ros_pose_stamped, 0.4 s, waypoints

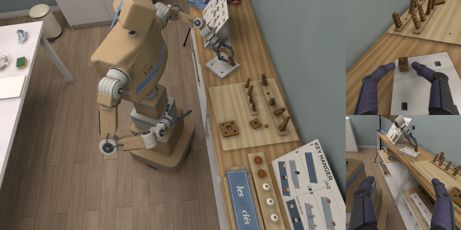R 269 -94 124, 11 94 -33, 98 -5 19, 126, tips 0 -74 146, 0 74 147. L 421 422 82, 79 -22 -57, -43 -87 -26, 37, tips 0 27 145, 0 -26 146. Base. Camera 657 -779 1381, -28 43 -86, 91 40 -9
right_pose: {position: {x: 0.2694, y: -0.0935, z: 0.1243}, orientation: {x: -0.552, y: -0.600, z: -0.470, w: 0.339}}
right_gripper: {position: 0.1261}
right_thumb: {thumb_x: 0.0000, thumb_y: -0.0744, thumb_z: 0.1461}
right_index: {index_x: 0.0000, index_y: 0.0736, index_z: 0.1467}
left_pose: {position: {x: 0.4213, y: 0.4215, z: 0.0815}, orientation: {x: -0.846, y: 0.259, z: -0.466, w: 0.012}}
left_gripper: {position: 0.0367}
left_thumb: {thumb_x: 0.0000, thumb_y: 0.0269, thumb_z: 0.1454}
left_index: {index_x: 0.0000, index_y: -0.0263, index_z: 0.1463}
base: {forward: 0.0000, left: 0.0000, turn_left: 0.000}

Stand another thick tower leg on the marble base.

right_pose: {position: {x: 0.2686, y: -0.0935, z: 0.1245}, orientation: {x: -0.552, y: -0.600, z: -0.469, w: 0.338}}
left_pose: {position: {x: 0.3946, y: 0.4258, z: 0.1395}, orientation: {x: -0.855, y: 0.229, z: -0.465, w: 0.028}}
left_gripper: {position: 0.0372}
left_thumb: {thumb_x: 0.0000, thumb_y: 0.0270, thumb_z: 0.1454}
left_index: {index_x: 0.0000, index_y: -0.0269, index_z: 0.1463}
